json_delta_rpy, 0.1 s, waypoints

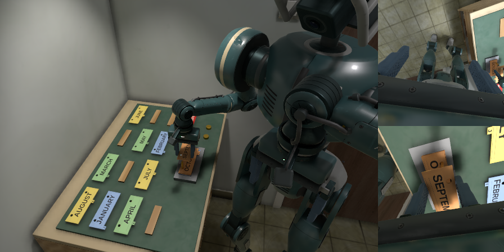R 161 -350 105, 0 1 -100, 52 -86 -1, 49. L 339 98 438, 0 0 -100, 0 -100 0, 110. Base. Camera 678 199 862, -54 -55 -64, -70 71 -2

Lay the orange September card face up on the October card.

{"right": {"position": {"x": 3.7, "y": 12.4, "z": -13.4}, "rotation": {"roll": 0.4, "pitch": 0.0, "yaw": -0.4}, "grip": 0.39}, "left": {"position": {"x": 0.0, "y": 0.1, "z": -0.6}}, "base": {"forward": -0.1, "left": 0.1, "turn_left": 0.0}}
